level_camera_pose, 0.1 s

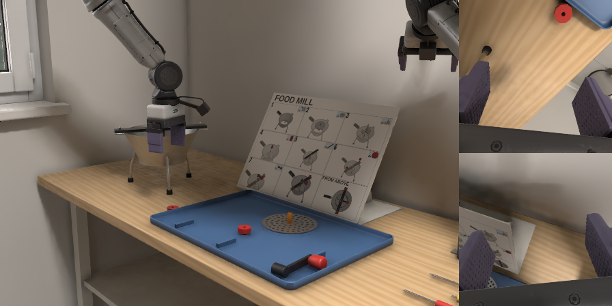R 441 70 1188, 28 70 66, 92 0 -38, 94. L -159 281 1308, 0 100 0, -47 0 -88, 86. Base. Camera 447, 0 23 97, 100 0 0
R610517547528570566592500462094 L460570577500600500453500412086 B500500500

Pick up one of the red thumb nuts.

R610518547 L462579568500600500439500420086
